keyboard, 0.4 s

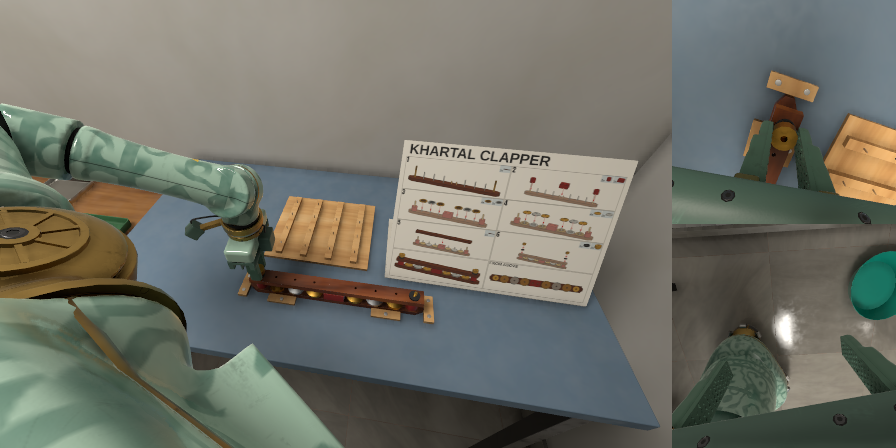R 352 633 -425, -1 100 -1, 1 -1 -100, 110. L -161 509 368, 0 100 1, 6 -1 100, 23. Base. Head 43 46. Camera 1397, 0 72 70, 100 0 0

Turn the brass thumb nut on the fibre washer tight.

L> z13
